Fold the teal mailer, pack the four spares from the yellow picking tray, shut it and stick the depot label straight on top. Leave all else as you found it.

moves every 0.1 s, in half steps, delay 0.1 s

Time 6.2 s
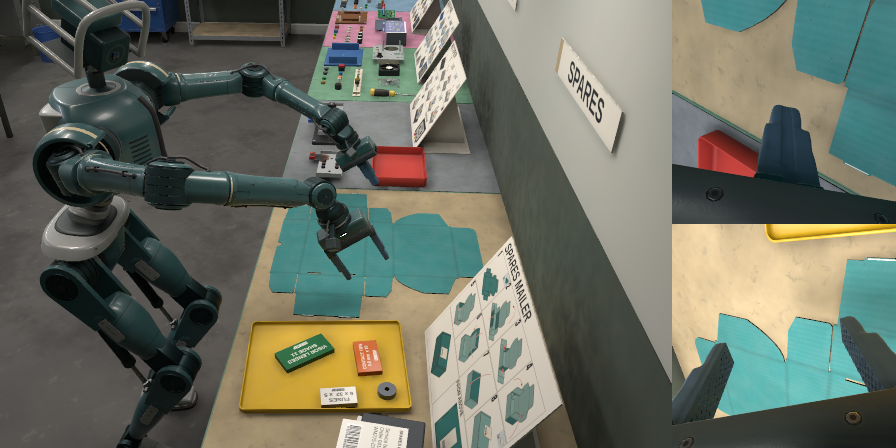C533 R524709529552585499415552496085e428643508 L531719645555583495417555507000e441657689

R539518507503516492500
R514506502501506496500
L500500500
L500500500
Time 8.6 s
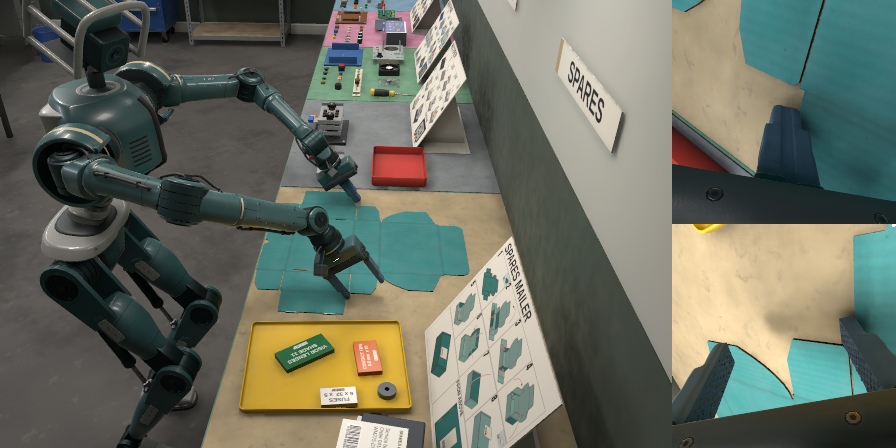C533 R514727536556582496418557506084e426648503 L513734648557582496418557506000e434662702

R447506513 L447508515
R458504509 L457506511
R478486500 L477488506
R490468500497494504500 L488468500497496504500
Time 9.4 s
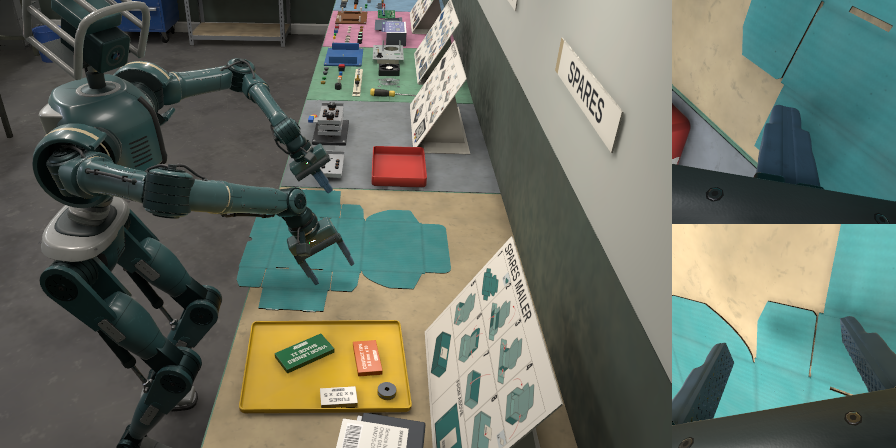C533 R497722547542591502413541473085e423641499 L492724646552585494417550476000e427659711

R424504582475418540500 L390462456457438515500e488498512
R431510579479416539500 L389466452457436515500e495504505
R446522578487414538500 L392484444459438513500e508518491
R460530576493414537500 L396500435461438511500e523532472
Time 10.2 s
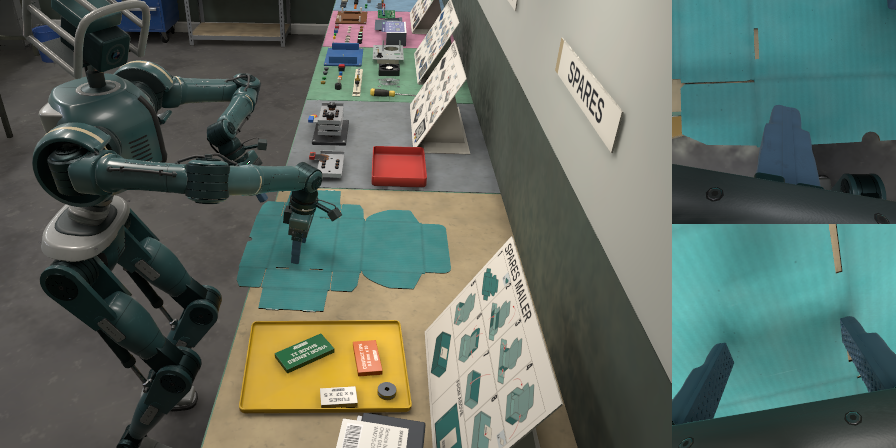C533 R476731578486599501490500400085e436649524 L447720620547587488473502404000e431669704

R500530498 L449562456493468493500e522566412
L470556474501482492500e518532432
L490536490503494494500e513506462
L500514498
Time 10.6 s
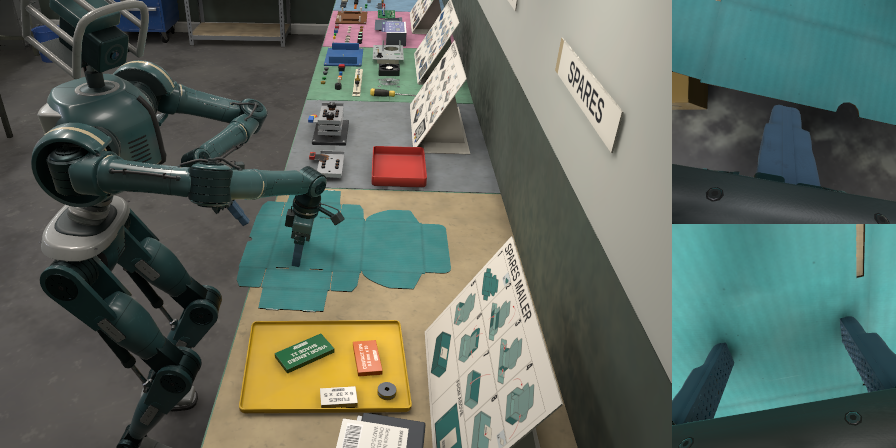C533 R476733579483599502492500400085e437653527 L437732612554584495492500400000e436682685

hold
hold
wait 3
L504502499
hold
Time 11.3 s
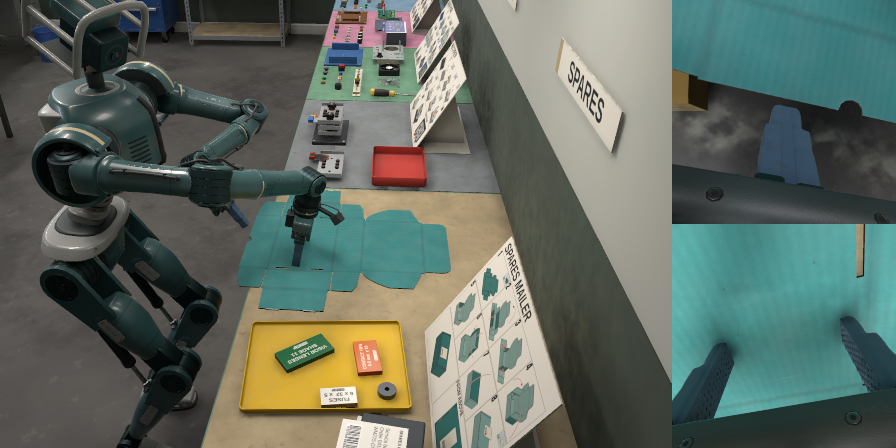C533 R476733579483599502492500400085e437653527 L437733612554584495492500400000e437682684

hold
hold
L504532503e505490497
L507558505e502494498
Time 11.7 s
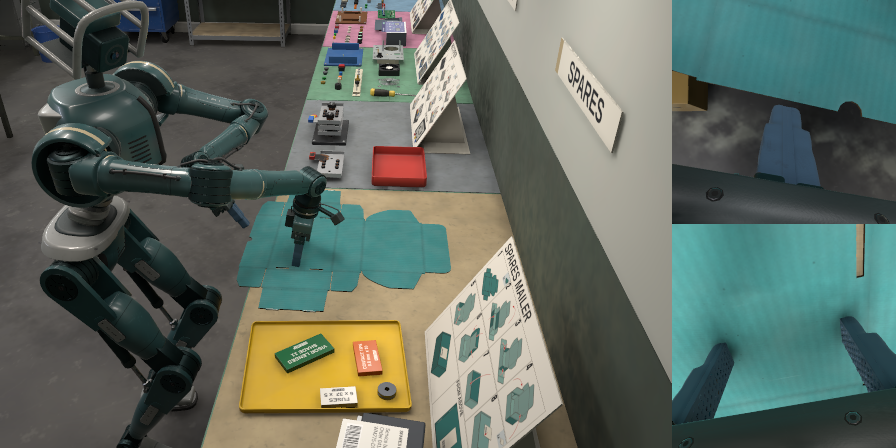C533 R476733579483599502492500400085e437653527 L437734612554584495492500400000e437682684

L517540505
L522506500
L518476499
L514458500
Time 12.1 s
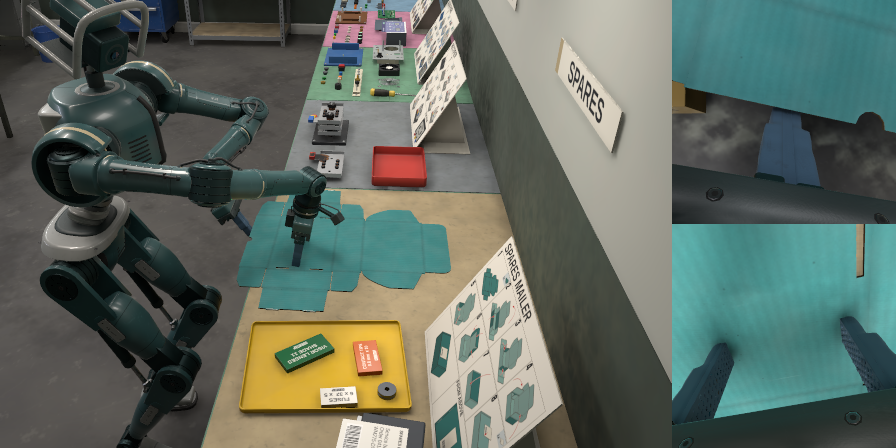C533 R476733579483599502492500400085e437653527 L441738613554584495492500400000e438680684

L527448499496500501500
L545446496489500502500
L558448492487500502500
R498522498500498502500 L562456493487500502500e498458532
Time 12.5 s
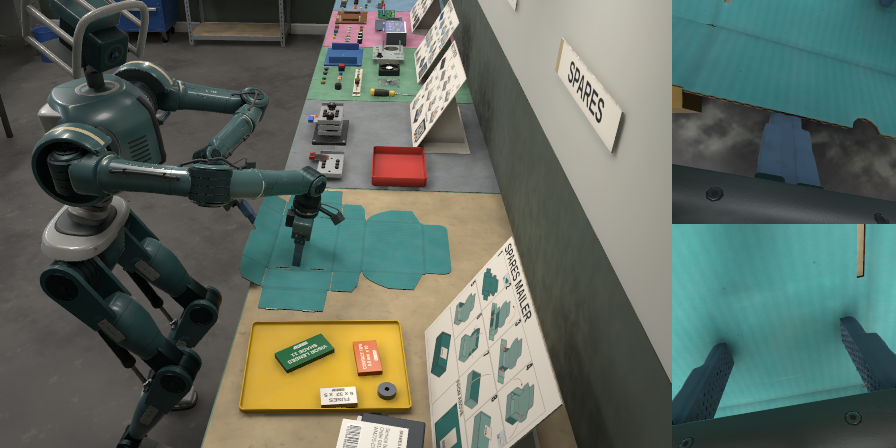C533 R476733579484599502492500400085e437653528 L447727612552585491492494401000e438673689

L568470494491500503500
L572484495496500501500
L570500494498500502500
L564514495
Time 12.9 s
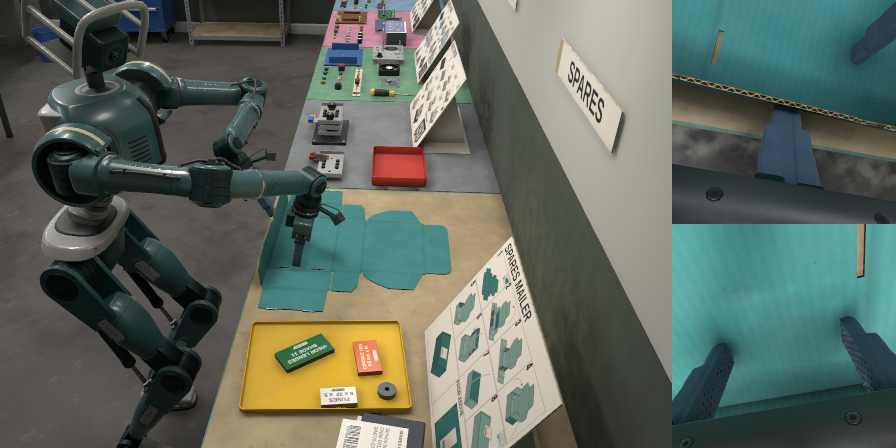C533 R476733579483599502492500400085e437653528 L460724611550586487492490401000e438668692

L553522497500500500500
L539524497
L523518498
L510504500500500500500
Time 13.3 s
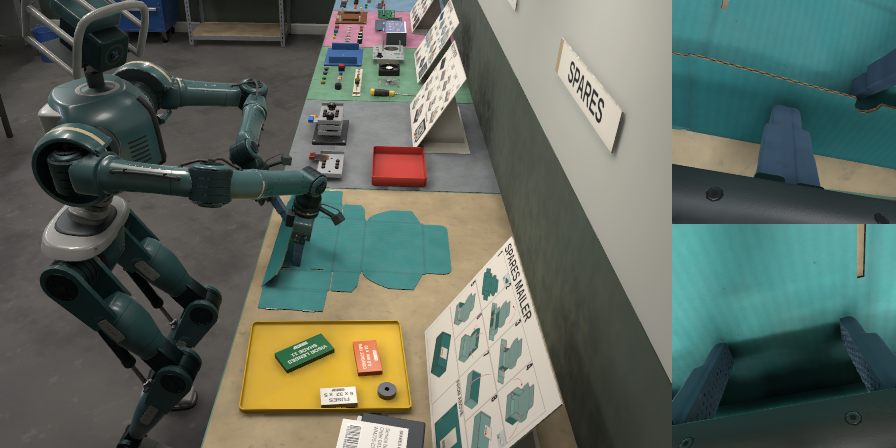C533 R476733579483599502492500400085e437653528 L467727610549586487492489401000e438669692

L491480503
R498520498498498500500 L472454507498500498500e500472514
R498510500498498487500 L458434533492500499500e479472549
R493498505496500475500 L460430566487498502540e450480589
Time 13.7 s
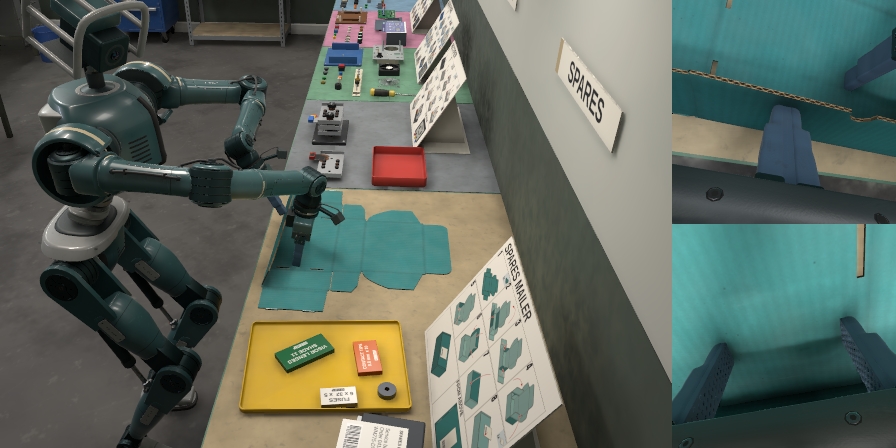C533 R476733579484599502492500400085e437653528 L463720612550586485491488401000e438666693

R473496526496500467500 L495448595485500503540e421476614
R451496548496500463500 L537468610486500501540e402474615
R439498558496500465500 L573484602483500503540e409478589
R435498558497498469500 L597492584479500504540
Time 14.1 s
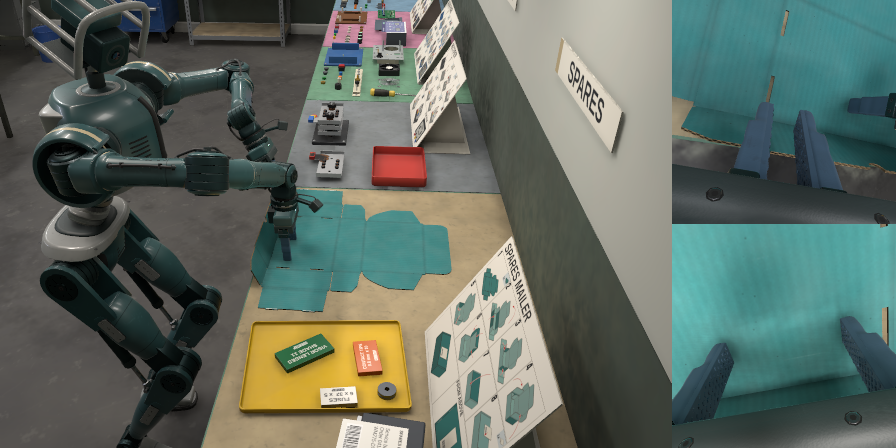C533 R469733586509600499491500400085e436645525 L465710632548584476492477403023e422661715

R441500536499498482500 L615504551473502505540
R449500513 L627514518468502507540
R445502502 L633520495468502507540
R435502503 L631524483468504507534
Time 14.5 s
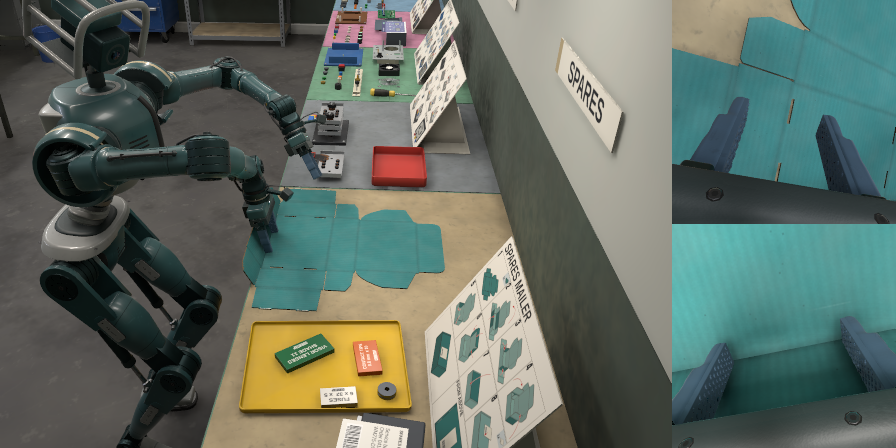C533 R455732593521598498492500400085e436639530 L494712641543579456493454411063e418663718

R440502504 L622524479468504507500
R455502502 L615522480470502507500
R471502501500498500500 L601520481475502506500
R487500502 L582518482477502504500
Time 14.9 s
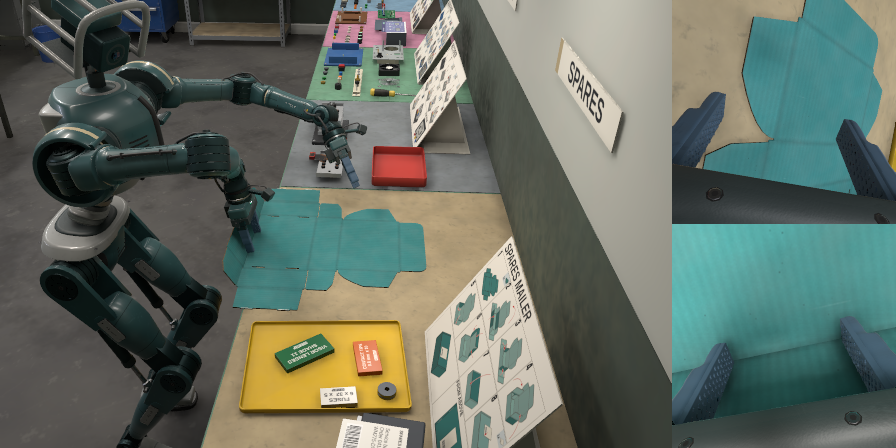C533 R445733593521598498493500400085e436638531 L519717638539569439494436424088e431671703

R498500500 L551512485485502503500
L520508489
L503502494
hold
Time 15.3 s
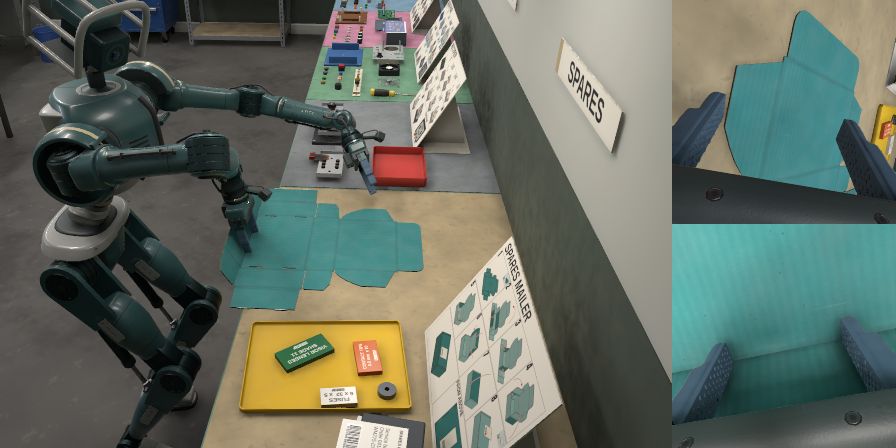C533 R444732593521598498493500400085e436638531 L526718636537565434495431428088e435674695

L498502498500500500500
R506504499 L497510493492500501500
R513510498 L495524491482500501500
R513514498 L496528487477500502500
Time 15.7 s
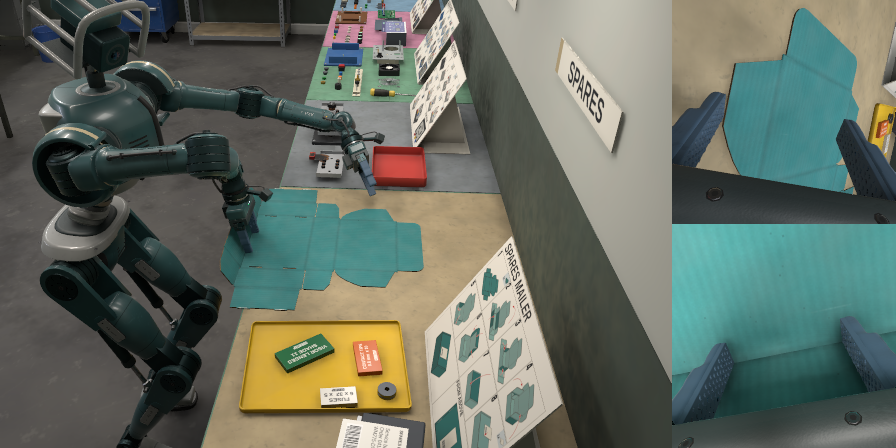C533 R445733593521598499493500400085e436639531 L526721635537561430495426433088e434677694

R508514499 L497520481482500501500
R506512499e502504511 L498508463486500501500
Re501498508 L496500442486500501500
L494496432484500501500
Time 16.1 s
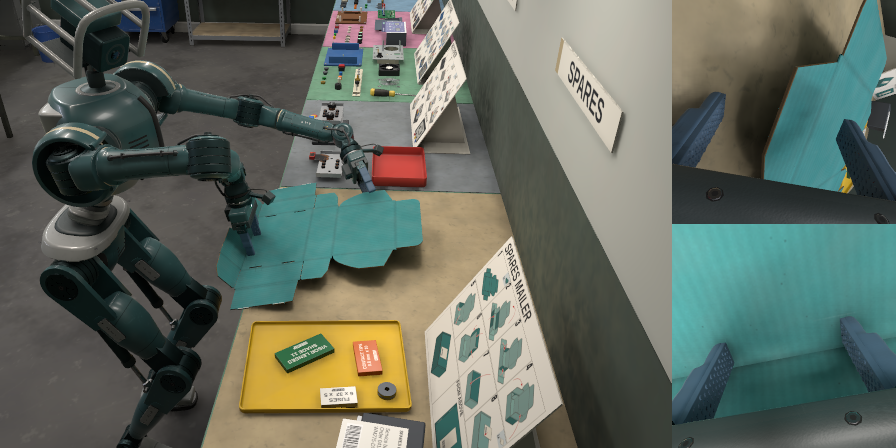C533 R446735593520598499493500400085e436639531 L525723627537552423496418443088e434682690

L495494434480500500500
R514494499499502496500 L498486453479502490500
R529478497498502489500 L498482479482504476492
R552470473498500487500 L496480497483506471500
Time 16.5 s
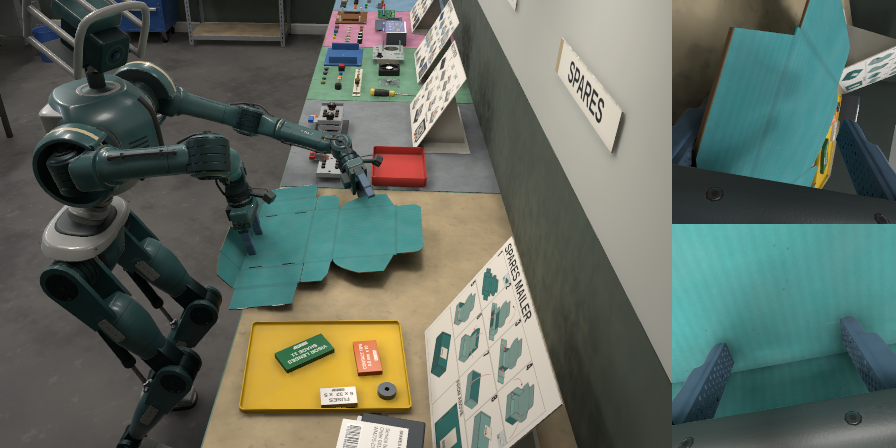C533 R448734593522597498493500400085e436639531 L525721617538540417491412454088e434686687

R575474434499500486500 L493480507486506477481
R572490427500500490500 L490478508487506479500
R549506454 L488476510486508477483
R524524480 L484474511486508473500
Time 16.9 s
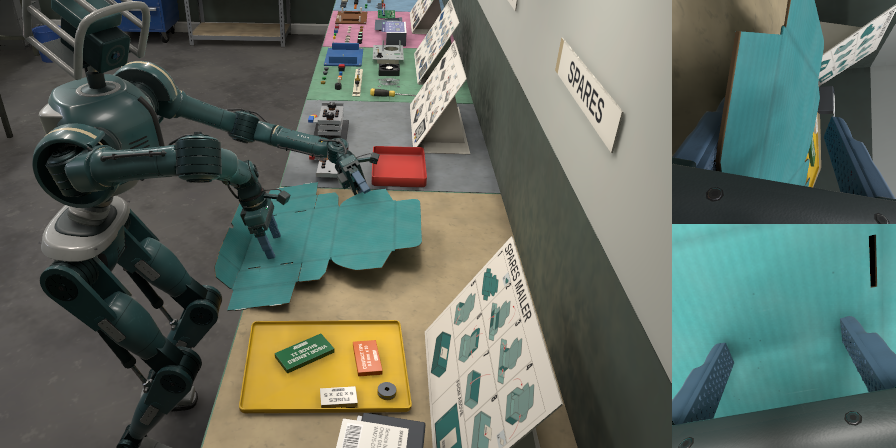C533 R463730581530595498493500400085e433636521 L522715619540521411470411466059e429693688

R507538493 L478468510489508470500
R503536494 L482474507492506474500
R501528496 L493486503
R502504500500500500500 L503508496501500506500
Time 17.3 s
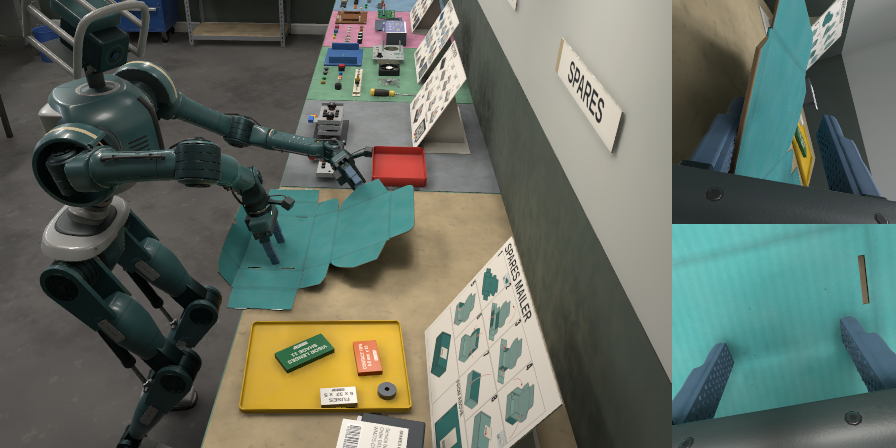C533 R464733581531595498493501400085e433638521 L519711620538509408454415472055e426697689

hold
hold
hold
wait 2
R500502500
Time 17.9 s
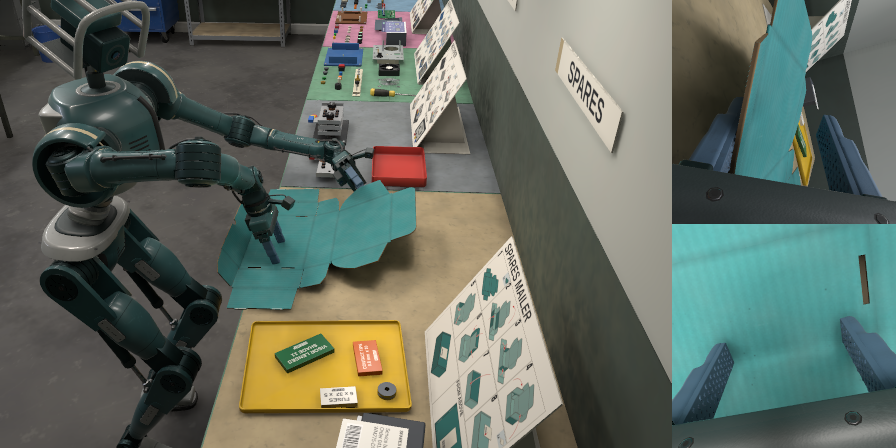C533 R464732581531595498493500400085e433638521 L519712620538511408457414472055e427696689

hold
R500502500
R500504500 L500498500501500496486
R500512500 L493484495497504481500
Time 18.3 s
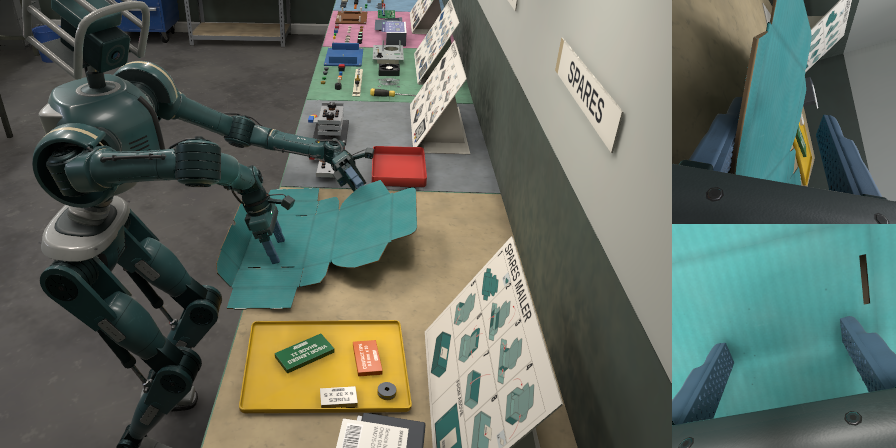C533 R463732581531595498493500400085e433637521 L519712620538511408457414472054e427696689

R500520500 L484468489492512466477
R498520500 L475462490489516461500
L473460493487518461480
L466460496487522459500
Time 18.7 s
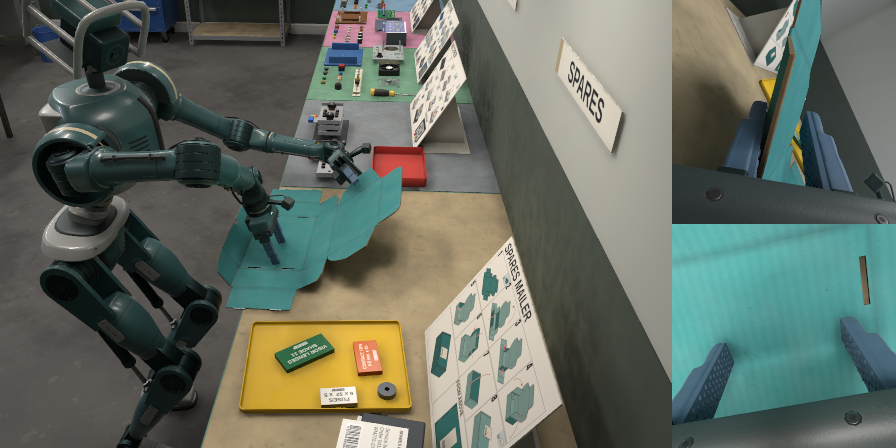C533 R464732580531595498492501400085e433638521 L515705619531498405436426481023e426699687

R496516501 L460460497490526455481
L456462498494528456500
L449466499500530455500
L435470499507526450500
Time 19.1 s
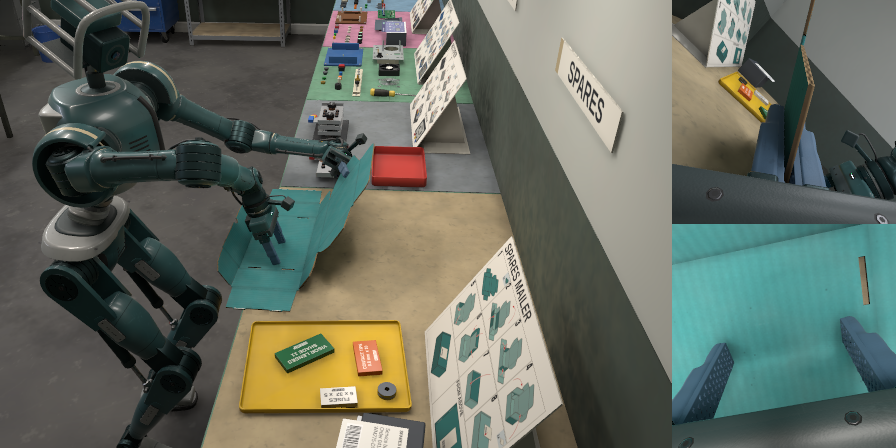C533 R464733580532595498493501400085e433638521 L507697619510485402413450499003e427698684

L425472501513522448500
L422480502519514449500
L429486502518508454500
L443498502516504464500
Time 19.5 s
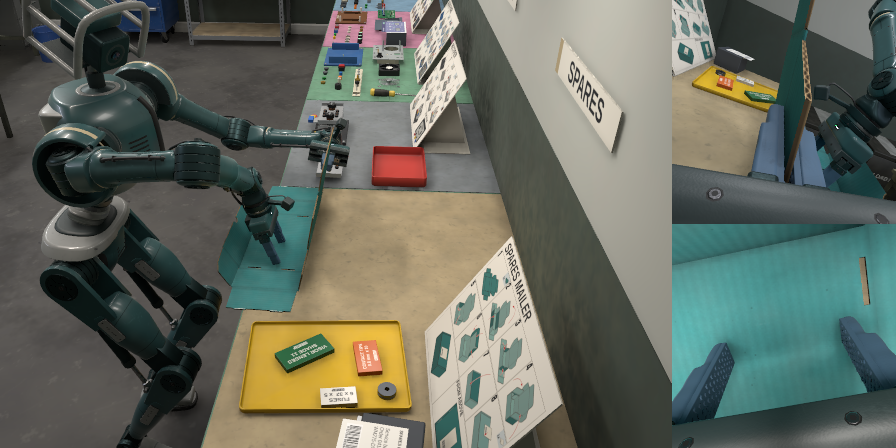C533 R464732580532595500493503400084e433638520 L489691619493494400401491508003e421700693

L459504501512504476500
L480510498510502488500
R498516498495502503460 L494512497
R497500491496504513460 L501512496
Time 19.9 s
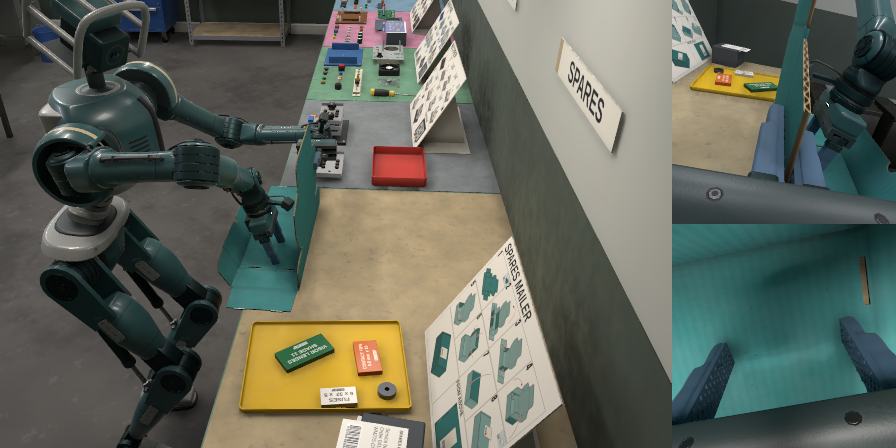C533 R464732581531595500494502400084e433638520 L484692620491498400400504509003e418701697

R498482479500506524460
R494466444518504524500
R488462406539502521500
R492466385547510521500
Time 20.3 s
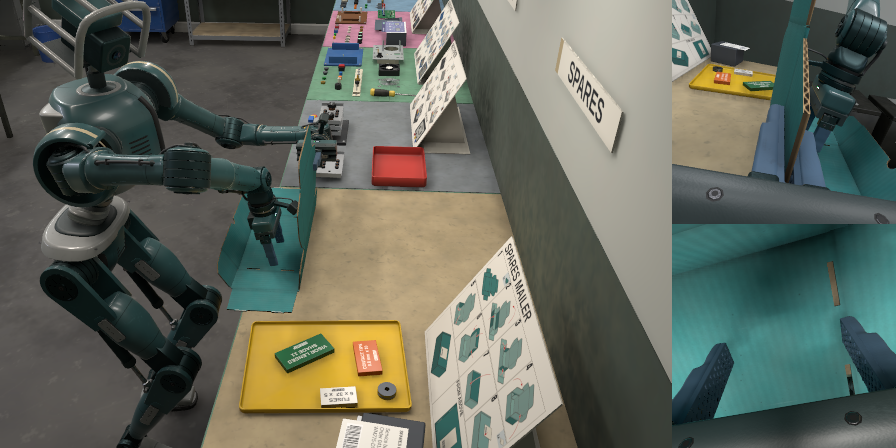C533 R463728572517598508490509401084e429637512 L484692620491498400400503509003e418701697

R505474383543522522460 L503508496
R523482384539532523460
R540488389536536525460e440536447
R577494418531532520460e495528493
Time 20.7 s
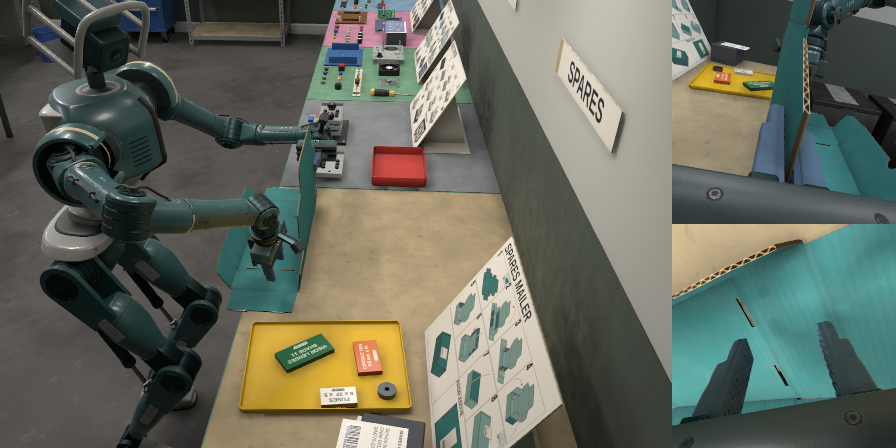C533 R465722546506593537469537412048e408644484 L484692620491498400400503509003e418701697

R607498456524524514460
R602502486515516509466
R580504498509510504500
R544502502
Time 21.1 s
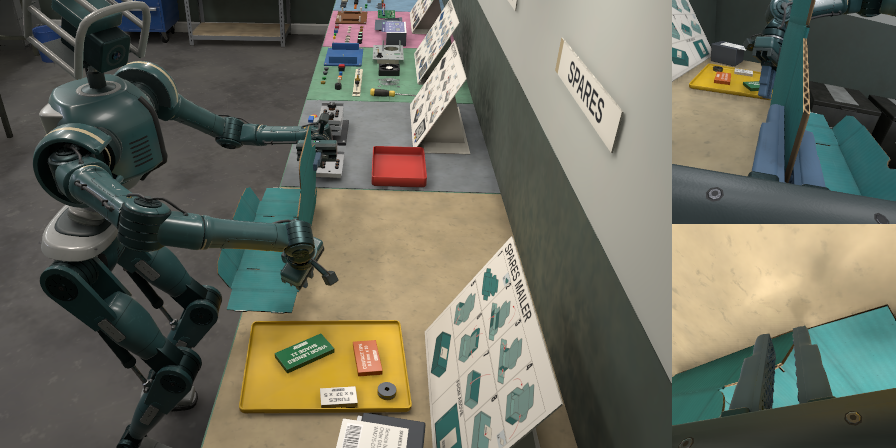C533 R487722537505586551451547426007e415652489 L484692620491498400400503509003e418701697

R516502503
hold
hold
R489514539528506489500
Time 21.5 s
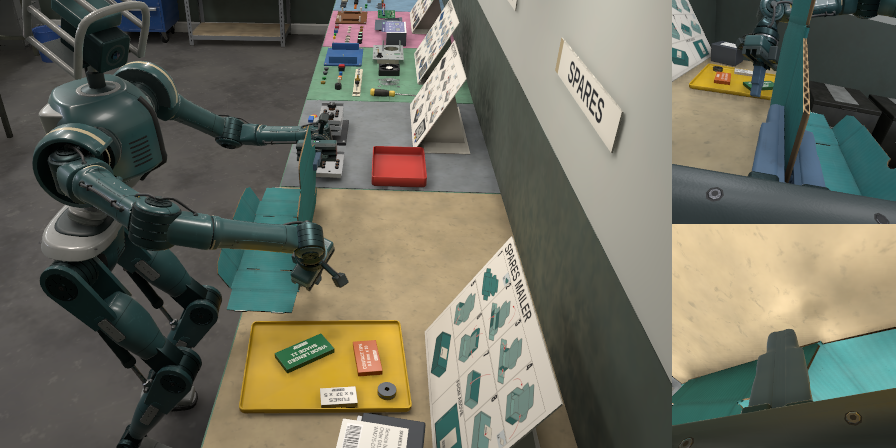C533 R489722537505586551451547427000e417653491 L484692620491498400400503509003e418701697

R476522567553512477500
R458516541537518472500
R444500508511522472500
R429492510498518467500e414474444
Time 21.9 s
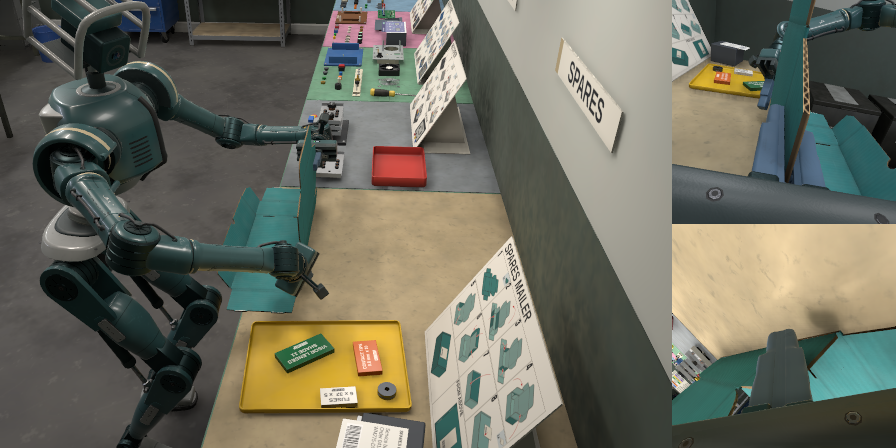C533 R481725545527569568455571446000e402660479 L484692620491498400400503509003e418701697

R427492524492512466500e434468462
R445494533490504476500
R467496537490496486500
R480500535489494492500
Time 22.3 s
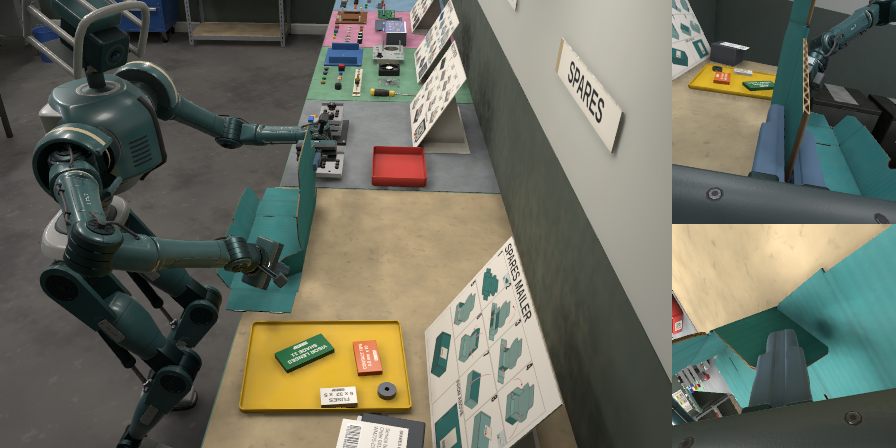C533 R470724550542566562466575444000e393655474 L484692619491498400400503509003e418701697

R482500535487496492500
R483500538485494491500e533466520
R491500541481494491500e529494517
R501502543479494490500
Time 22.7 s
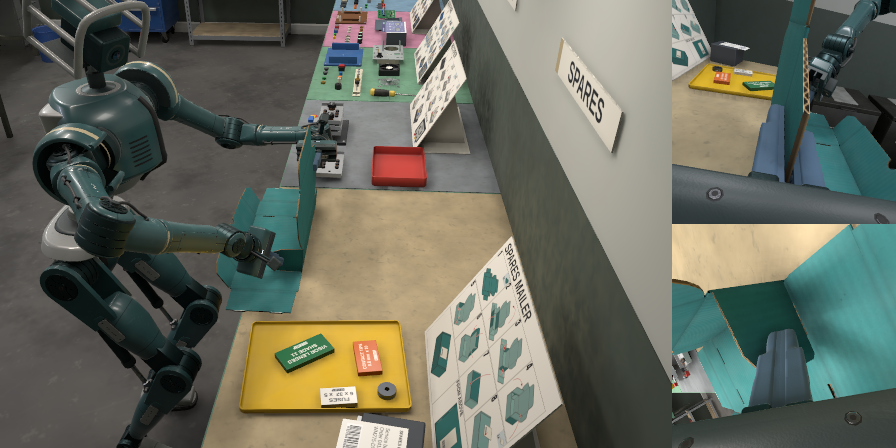C533 R466723558544569557473571435000e399647477 L484692620491498400400503509003e418701697

R508500544477494490500
R522500549472492489500
R537502553466492486500
R545502545474496487500
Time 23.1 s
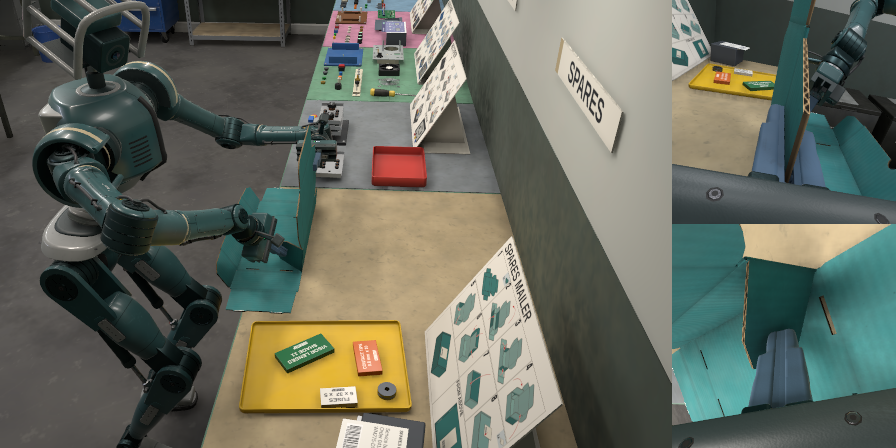C533 R469724569547576545482558421000e408650483 L484692619491498400400503509003e418701697

R546502528485502491500
R532502514493502495500
R509500506498502500500
R454490496503506515500e486480485
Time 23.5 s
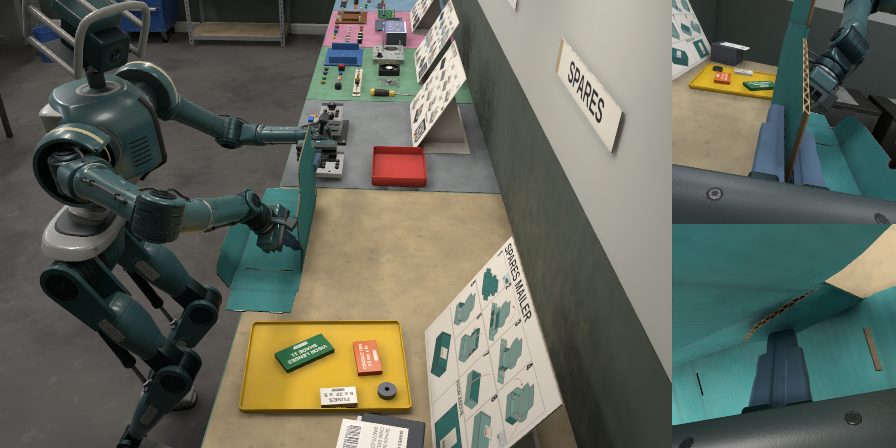C533 R476724574551578537485550415000e418650493 L484692620491498400400503509003e418701697

R399480486510512534500e464466465
R387482451518516548500e430474439
R405492416527518554500e391514416
R414496391530522558500e367536413
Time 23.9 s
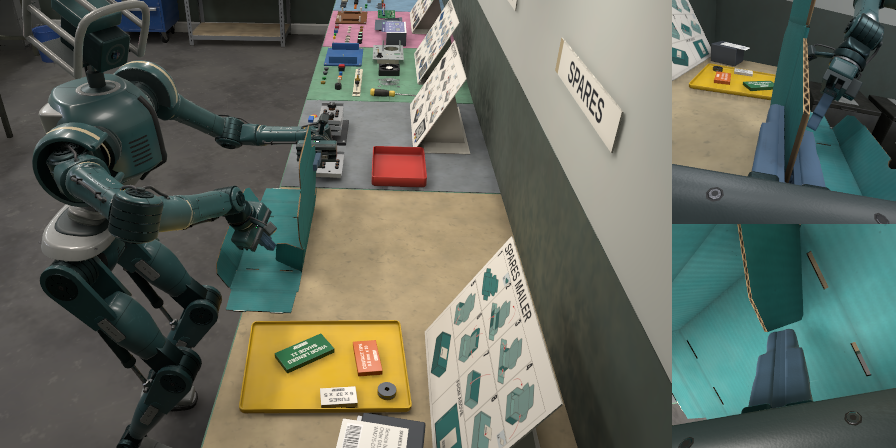C533 R456721564530585542460552425000e404647480 L484693620491498400400502509003e418701697

R404504379524524561500
R407510382516524556500
R427518396510524546500
R429526429507518532500
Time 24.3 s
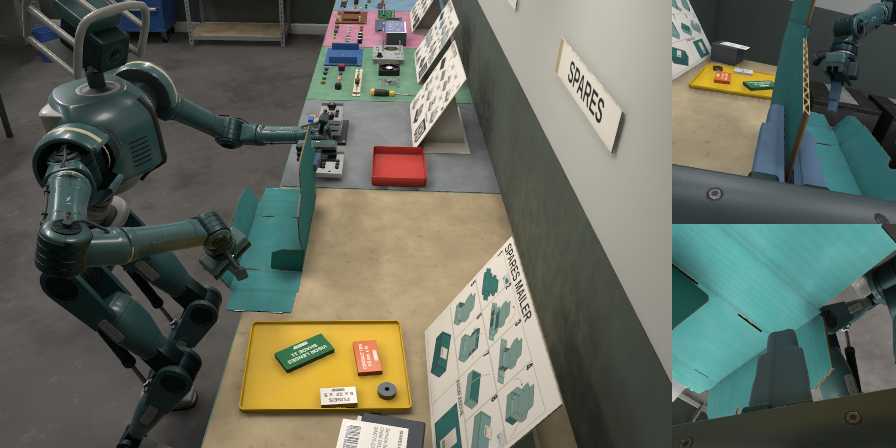C533 R439722542507586551432541440000e383652470 L484692620491498400400502509003e418701697

R413534476501508514500
R424528529
R464514577
R512500579500500502500e579492510
